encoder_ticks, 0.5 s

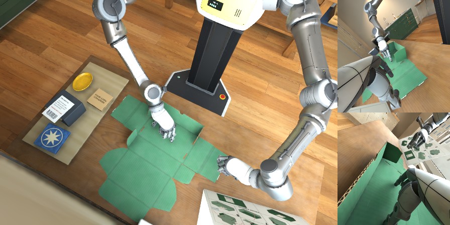R joints 78 37 -117 90 9 -10 68, 630 -14 16, 19 -2 -98, 31 95 4, 69, tips 9 -11 132, 16 102 136, 6 47 80, -11 43 72. L joints 59 48 -57 57 122 -80 -91, 682 288 88, -2 -15 -99, 20 97 -15, 24, tips 15 -22 123, 17 -78 124, 7 -47 80, -11 -43 71. Torso joints 752. Base. Camera 1016 106 989, -45 -13 -88, -44 89 9
2934,2468,712,3077,2151,1932,2819,69,9,-11,132,16,102,136,6,47,80,-11,43,72,2724,2591,1401,2700,3434,1141,1016,24,15,-22,123,17,-78,124,7,-47,80,-11,-43,71,752,0,0,2048

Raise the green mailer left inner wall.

2927,2454,701,3059,2161,1930,2822,53,10,-5,134,18,97,137,6,47,80,-11,44,71,2727,2479,1386,2484,3410,1104,884,24,15,-23,123,17,-78,124,7,-47,79,-11,-43,71,751,0,0,2048
